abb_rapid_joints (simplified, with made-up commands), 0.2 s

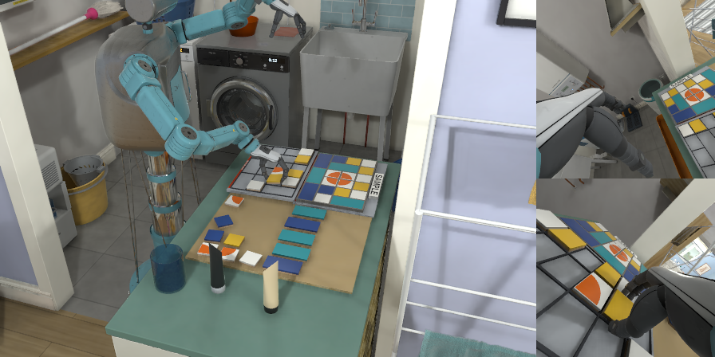R joints 50 45 -80 104 8 -71 90, 498 -234 46, 18 -4 -98, 95 -26 18, 51, tips 14 14 124, 22 80 126, 5 80 126. L joints 103 9 -54 72 55 -108 49, 537 62 497, 0 0 -100, -100 0 0, 96, tips 15 12 123, 21 -106 124, 4 -106 125. Torso joints 497. Base. Camera 550 -1942 1084, -4 85 -52, 100 4 -1
T_ROB_R: MoveAbsJ [50.2,45.3,-80.5,104.3,8.3,-70.7,89.9], v10, fine, tool0;
T_ROB_R: g_MoveTo 50.8;
T_ROB_R: Set_thumb [14.2,14.2,124.4];
T_ROB_R: Set_index [21.6,79.7,125.5];
T_ROB_R: Set_middle [4.6,80.2,125.6];
T_ROB_L: MoveAbsJ [102.7,9.2,-54.5,72.4,54.5,-108.4,49.1], v10, fine, tool0;
T_ROB_L: g_MoveTo 96.0;
T_ROB_L: Set_thumb [15.2,12.0,123.1];
T_ROB_L: Set_index [21.2,-105.7,124.2];
T_ROB_L: Set_middle [4.1,-106.2,125.3];
Set_torso [496.9];
Set_base [0.0,0.0,0.0];

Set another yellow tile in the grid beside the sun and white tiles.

T_ROB_R: MoveAbsJ [50.5,45.3,-80.4,104.4,9.1,-71.0,89.4], v10, fine, tool0;
T_ROB_R: g_MoveTo 52.9;
T_ROB_R: Set_thumb [14.2,13.2,124.4];
T_ROB_R: Set_index [21.6,81.7,125.5];
T_ROB_R: Set_middle [4.6,82.2,125.6];
Set_base [0.0,-0.2,0.0];
